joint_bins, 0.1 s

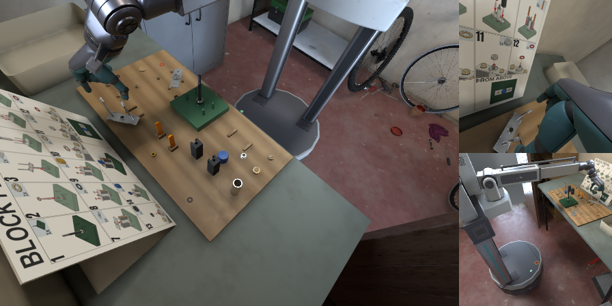R joints 15 85 278 -29 -67 59, 823 -281 926, -6 6 -100, 39 -92 -7, 52, tips 15 -1 122, 16 95 121, 6 36 87, -9 31 78, -18 32 70. Torso joints 705. Base. Camera 989 154 1325, -46 -21 -86, -57 82 11

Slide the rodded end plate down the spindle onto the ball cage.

128 127 128 128 128 129 142 128 128 128 128 128 128 128 128 128 128 128 128 128 128 128 128 128 128 128
